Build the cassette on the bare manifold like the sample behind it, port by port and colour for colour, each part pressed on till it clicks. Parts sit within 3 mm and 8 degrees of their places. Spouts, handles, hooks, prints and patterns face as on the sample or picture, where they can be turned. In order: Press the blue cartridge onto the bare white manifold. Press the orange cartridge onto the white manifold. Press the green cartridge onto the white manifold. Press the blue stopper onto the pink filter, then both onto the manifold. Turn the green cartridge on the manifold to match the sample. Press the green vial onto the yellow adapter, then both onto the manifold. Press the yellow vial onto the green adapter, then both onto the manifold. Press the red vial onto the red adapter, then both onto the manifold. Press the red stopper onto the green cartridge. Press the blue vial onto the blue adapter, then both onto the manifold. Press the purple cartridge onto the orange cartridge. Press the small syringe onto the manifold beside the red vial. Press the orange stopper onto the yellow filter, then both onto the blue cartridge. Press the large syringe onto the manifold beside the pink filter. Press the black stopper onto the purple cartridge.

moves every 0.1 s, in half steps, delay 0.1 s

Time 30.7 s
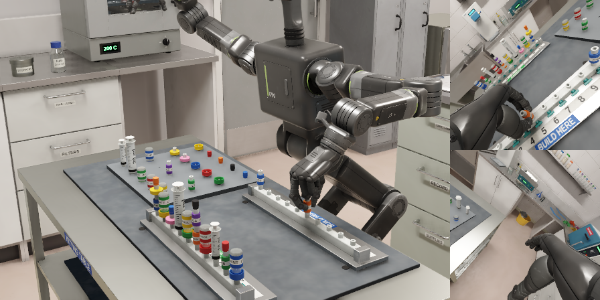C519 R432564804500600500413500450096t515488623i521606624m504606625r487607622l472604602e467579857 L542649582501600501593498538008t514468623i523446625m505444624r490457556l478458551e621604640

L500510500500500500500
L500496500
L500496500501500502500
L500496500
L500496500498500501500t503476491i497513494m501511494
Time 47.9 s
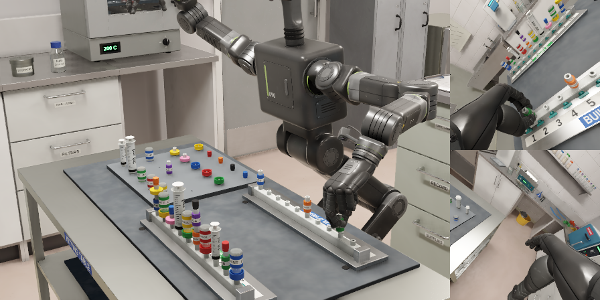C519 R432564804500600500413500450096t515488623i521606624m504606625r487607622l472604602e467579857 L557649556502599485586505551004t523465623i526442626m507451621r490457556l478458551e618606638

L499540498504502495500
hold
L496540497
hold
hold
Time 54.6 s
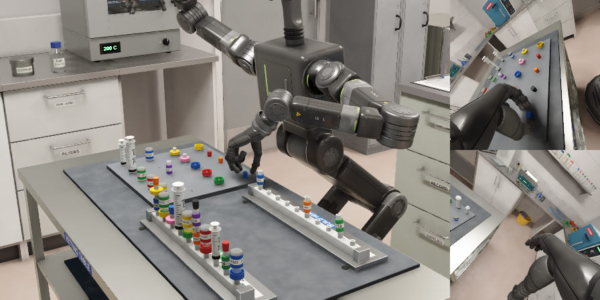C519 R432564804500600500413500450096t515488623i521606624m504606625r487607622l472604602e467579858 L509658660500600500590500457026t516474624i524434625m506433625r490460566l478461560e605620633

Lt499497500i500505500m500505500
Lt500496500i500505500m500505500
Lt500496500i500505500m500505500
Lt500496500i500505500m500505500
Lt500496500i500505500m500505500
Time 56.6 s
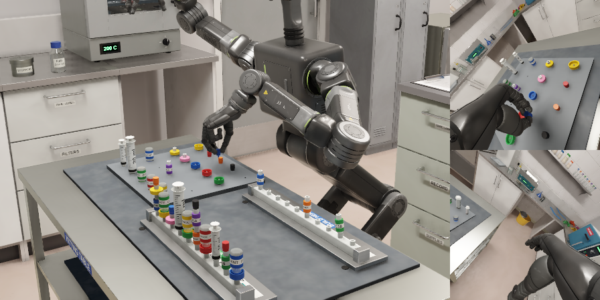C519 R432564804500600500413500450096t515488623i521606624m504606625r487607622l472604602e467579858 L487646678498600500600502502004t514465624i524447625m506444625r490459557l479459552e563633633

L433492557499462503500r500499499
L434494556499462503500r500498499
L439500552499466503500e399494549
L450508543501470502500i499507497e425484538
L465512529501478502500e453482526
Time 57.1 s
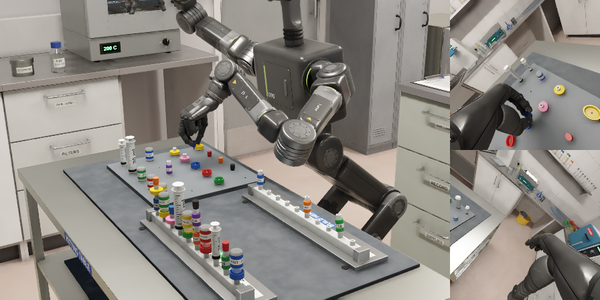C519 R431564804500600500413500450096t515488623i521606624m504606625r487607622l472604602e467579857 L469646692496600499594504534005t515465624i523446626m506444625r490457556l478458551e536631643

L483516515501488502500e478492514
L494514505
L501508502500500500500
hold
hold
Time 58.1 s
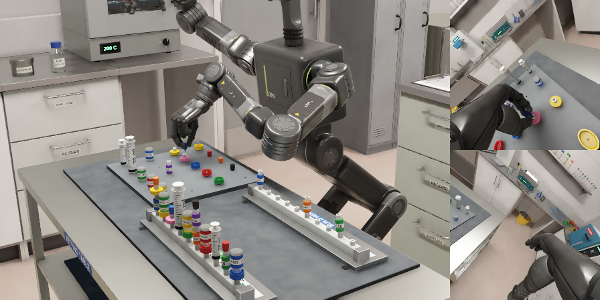C519 R432564804500600500413500450096t515488623i521606624m504606625r487607622l472604602e467579857 L465649695496600499591504541005t515465624i524447625m506444625r490457556l478458551e533630645

hold
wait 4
L500502500498500501500
L497504499
L497506499
L500508500
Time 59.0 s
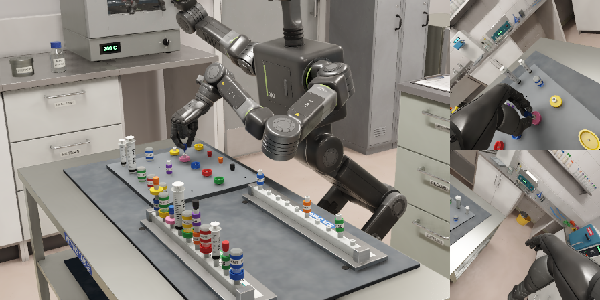C519 R432564804500600500413500450096t515488623i521606624m504606625r487607622l472604602e467579857 L465650695496600498591505541005t515465624i524447625m506444625r490457556l478458551e533631645

L502510499
L504510498
L504506498
hold
hold
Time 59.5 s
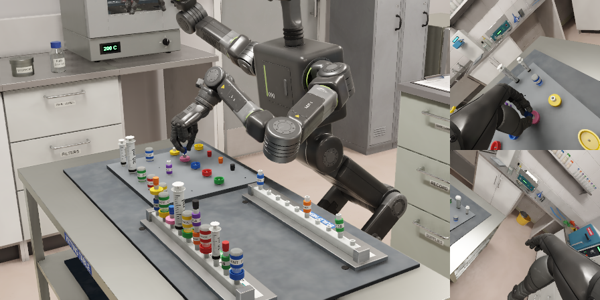C519 R432564804500600500413500450096t515488623i521606624m504606625r487607622l472604602e467579857 L465652695496600498591505541005t515465624i524447625m506444625r490457556l478458551e534632645

L502508499499500498500
L502518499
L504520498499500498500
L505524497500500496500t502486496m500508496
Lt503484495i498507498
Lt502482494i498508497
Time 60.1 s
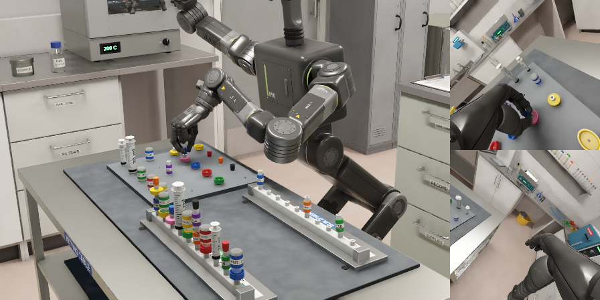C519 R432564804500600500413500450096t515488623i521606624m504606625r487607622l472604602e467579857 L465653695496600497591505541004t515465624i524447625m507445624r490457556l478458551e534633645

Lm499508497
hold
hold
L504526498
L504530498
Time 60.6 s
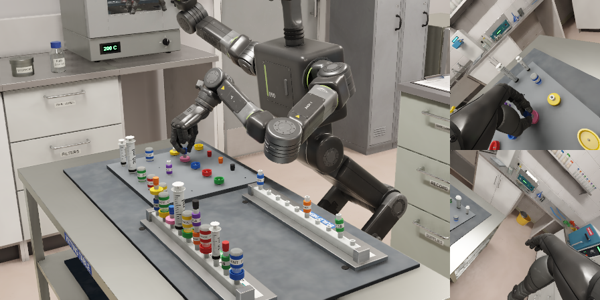C519 R432564804500600500413500450096t515488623i521606624m504606625r487607622l472604602e467579857 L465653695496600497591504541004t514465624i524448625m506445624r490457556l478458551e534633645

hold
hold
hold
L503512496501500497500
L502500499500498500500
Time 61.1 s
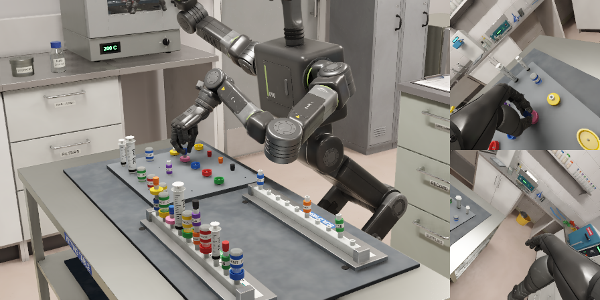C519 R432564804500600500413500450096t515488623i521606624m504606625r487607622l472604602e467579857 L465654695496600497591505541003t514465624i524448625m506445624r490457556l478458551e534633646

L502500499
L502500499500500500500
hold
hold
hold
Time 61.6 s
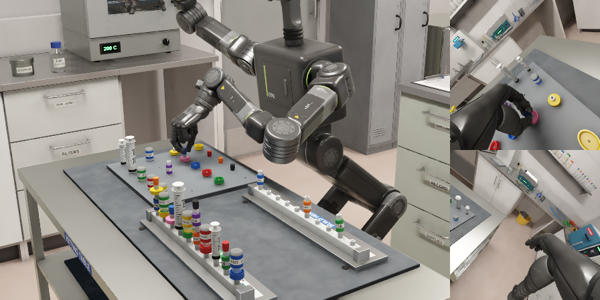C519 R432564804500600500413500450096t515488623i521606624m504606625r487607622l472604602e467579857 L465653695496600497591505542004t514465624i524447625m507444625r490457556l478458551e533633646

L502490499
L504478498
L507462492
L515454481e509456482
L531450459500498500500e533444463
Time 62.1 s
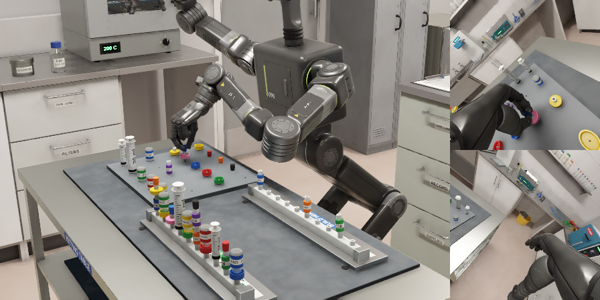C519 R431564804500600500413500450096t515488623i521606624m504606625r487607622l472604602e467579857 L465648694496600497591505542004t514465624i524447625m507444625r490457556l478458551e533628644

L547452438e560454451
L558458421
L564458414500498500500t503483494m499510495
L567464412500496500500
L568466409
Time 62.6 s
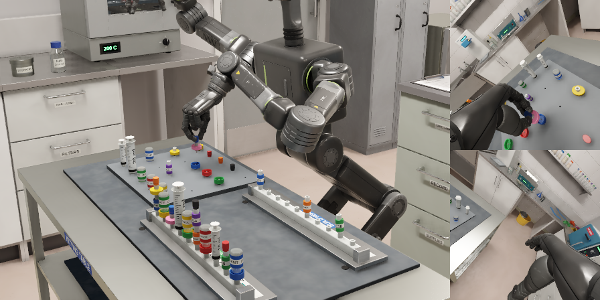C519 R432564804500600500413500450096t515488623i521606624m504606625r487607622l472604602e467579857 L478637676496600497590505543004t514465624i524447625m506444625r490457556l478458551e554620633

L568470409500498500500
L568472409500498500500
L568476409
L565478408502496499500
L567480407
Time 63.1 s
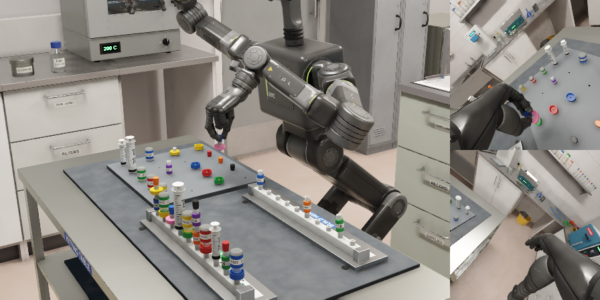C519 R432564804500600500413500450096t515488623i521606624m504606625r487607622l472604602e467579857 L495630653496600497589505545004t514465624i524447625m506444625r490457556l478458551e583617628

L567482407500496500500
L567488407
L567492407
L567500407499498498500
L567506407500496500500
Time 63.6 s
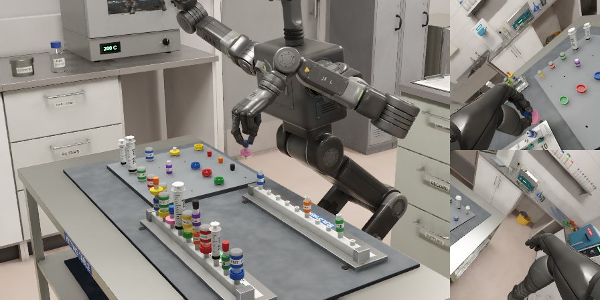C519 R432564804500600500413500450096t515488623i521606624m504606625r487607622l472604602e467579857 L513627629496600497588505547004t514465624i524447625m506444625r490457556l478458551e610610634

L563520412500496500500
L559534418
L545546439
L531552459500498500500
L513544482
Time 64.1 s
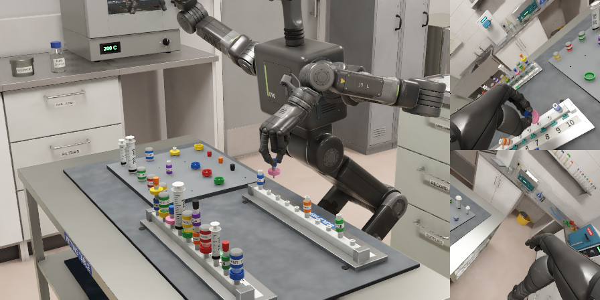C519 R432564804500600500413500450096t515488623i521606624m504606625r487607622l472604602e467579857 L526634611497600497587504549004t514465624i524447625m506444625r490457556l478458551e624603641

L505532493
hold
L498504501
hold
Lt502484495
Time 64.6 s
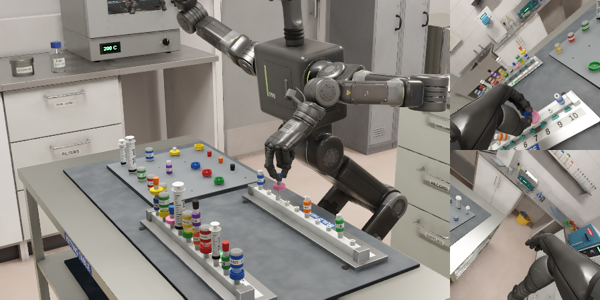C519 R432564804500600500413500450096t515488623i521606624m504606625r487607622l472604602e467579857 L528641608497600497587504550004t514465624i524447625m506444625r490457556l478458551e626602643

L500498500
hold
hold
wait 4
L496500502
hold
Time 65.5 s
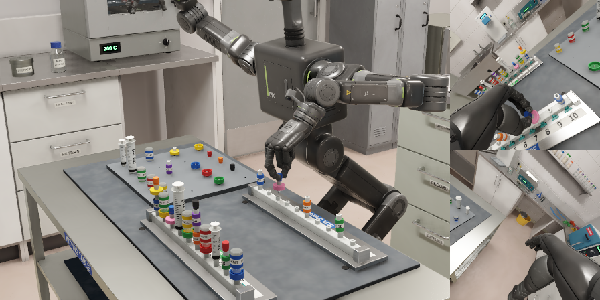C519 R432564804500600500413500450096t515488623i521606624m504606625r487607622l472604602e467579857 L528641608497600497587504550004t514465624i524447625m506445625r490457556l478458551e626602643

hold
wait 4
L497500499496500497500
L495504498495500494500
L495506498
L496508500498500496500
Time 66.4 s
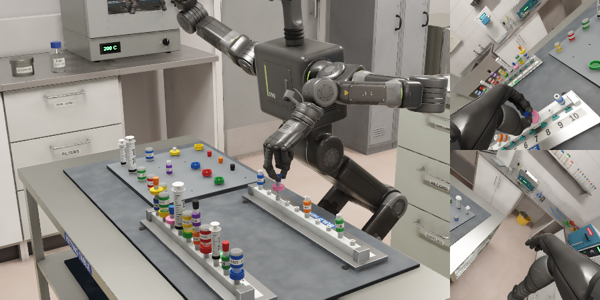C519 R432564804500600500413500450096t515488623i521606624m504606625r487607622l472604602e467579857 L528642608499600495587504550004t514465624i524447625m506445625r490457556l478458551e625602642

L500508500
L501510502
L501506502
hold
hold
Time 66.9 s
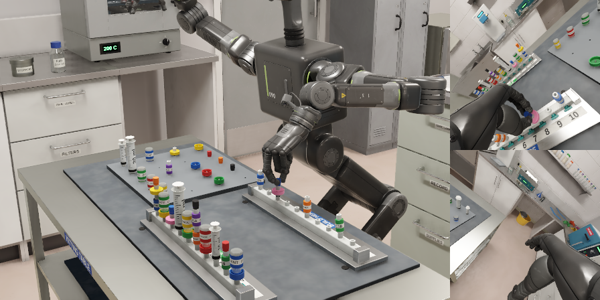C519 R432564804500600500413500450096t515488623i521606624m504606625r487607622l472604602e467579857 L527644608500600495587503550004t514465624i524447625m506445625r490457556l478458551e624603642

Lt501483494m499510494
hold
L500504500
L500514500502500499500
L502522499
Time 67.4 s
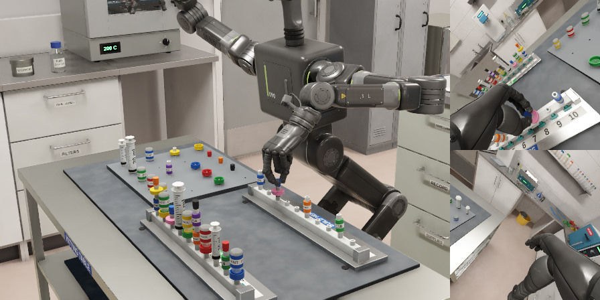C519 R432564804500600500413500450096t515488623i521606624m504606625r487607622l472604602e467579857 L527645608500600495587503550004t514465624i524448625m506445624r490457556l478458551e624603642

L502524499503500496500
L502526499
hold
Lt503483494m500508497
hold
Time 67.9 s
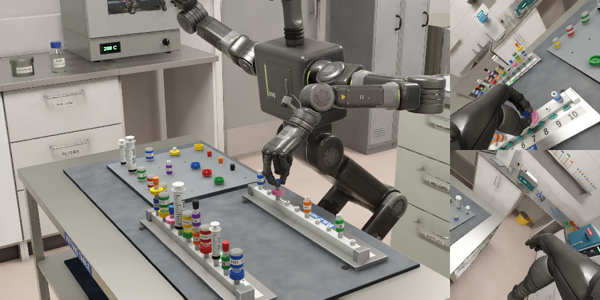C519 R432564804500600500413500450096t515488623i521606624m504606625r487607622l472604602e467579858 L527645608500600495587503550003t513464624i524448625m506445624r490457556l478458551e624603642

hold
L502530499
L502534499
L502534499
L502534499504500495500
hold
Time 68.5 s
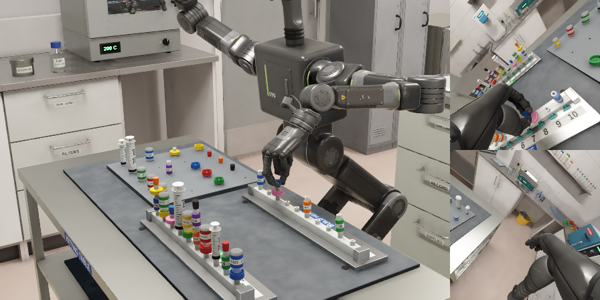C519 R432564805500600500413500450096t515488623i521606624m504606625r487607622l472604602e467579857 L527646608500600494587503550003t513464623i524448625m506444624r490457556l478458551e624603642

hold
L502522499502500499500
L502512499500500500500
L502504499
L499498498
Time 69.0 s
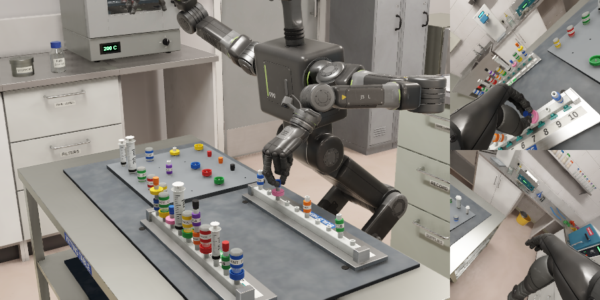C519 R432564804500600500413500450096t515488623i521606624m504606625r487607622l472604602e467579857 L527645608500600494587503550003t514464624i524448625m506444625r490457556l478458551e624602642

L499496498
hold
L500498500
Lt502485495
Lt502487496i498507498m500508497
Lt501493498i499503499m500504499
L500500500t500499500i500500499m499500500
Lt500501500i500499500m500499500
